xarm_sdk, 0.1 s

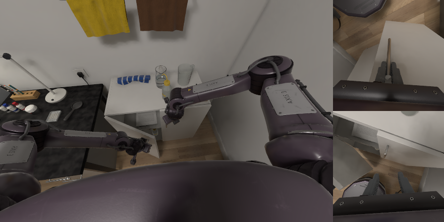R 457 -78 413, 31 0 -95, 39 -91 13, 45. L 354 103 281, 30 -17 -94, 49 87 0, 12. Base. Camera 125 -8 1040, 54 -6 -84, -11 -99 0
right.set_servo_cartesian([456.6, -78.4, 413.2, 172.4, -16.7, 25.3])
right.set_gripper_position(350)
left.set_servo_cartesian([353.7, 103.0, 280.8, -180.0, 20.1, 150.5])
left.set_gripper_position(91)
base.move(0.0, 0.0, 0.0)

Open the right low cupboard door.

right.set_servo_cartesian([475.0, -67.3, 393.0, 174.9, -18.5, 17.1])
right.set_gripper_position(326)
left.set_servo_cartesian([354.0, 102.7, 280.3, -180.0, 20.1, 150.6])
left.set_gripper_position(54)
base.move(-0.2, -0.1, 0.0)
